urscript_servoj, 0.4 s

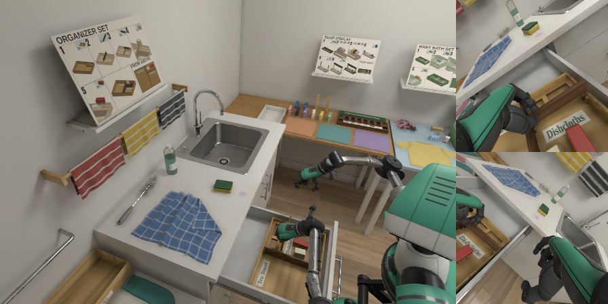R joints 110 80 -77 120 -97 74 -149, 505 -281 226, 0 1 -100, 98 19 0, 39, tips 15 9 116, 15 84 117, 6 43 74, -10 40 66, -22 39 59. L joints 89 21 -78 104 42 -87 82, 538 -54 98, 1 -12 -99, -100 -1 -1, 3, tips 15 -38 124, 23 -56 125, 6 -56 125, -10 -43 56, -22 -42 51. Torso joints 166. Base. Camera 486 764 1164, 31 -74 -59, -92 -40 1
servoj([1.9183, 1.3998, -1.3420, 2.0951, -1.6925, 1.2901, -2.6018]) # right
rq_move(150) # right
set_thumb([0.015, 0.009, 0.116]) # right
set_index([0.015, 0.084, 0.117]) # right
set_middle([0.006, 0.043, 0.074]) # right
set_ring([-0.010, 0.040, 0.066]) # right
set_little([-0.022, 0.039, 0.059]) # right
servoj([1.5456, 0.3617, -1.3639, 1.8119, 0.7359, -1.5211, 1.4239]) # left
rq_move(246) # left
set_thumb([0.015, -0.038, 0.124]) # left
set_index([0.023, -0.056, 0.125]) # left
set_middle([0.006, -0.056, 0.125]) # left
set_ring([-0.010, -0.043, 0.056]) # left
set_little([-0.022, -0.042, 0.051]) # left
set_torso([0.166])
set_base([0.000, 0.000, 0.0000])

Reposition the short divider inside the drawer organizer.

rq_move(149) # right
set_thumb([0.016, 0.009, 0.116]) # right
set_index([0.016, 0.083, 0.116]) # right
set_middle([0.006, 0.044, 0.073]) # right
set_ring([-0.010, 0.040, 0.065]) # right
servoj([1.5255, 0.3788, -1.3719, 1.8238, 0.7155, -1.5003, 1.4313]) # left
rq_move(254) # left
set_thumb([0.017, -0.050, 0.120]) # left
set_index([0.022, -0.049, 0.122]) # left
set_middle([0.006, -0.050, 0.123]) # left
set_ring([-0.010, -0.043, 0.055]) # left
set_little([-0.021, -0.041, 0.052]) # left
set_base([0.000, 0.000, -0.0004])
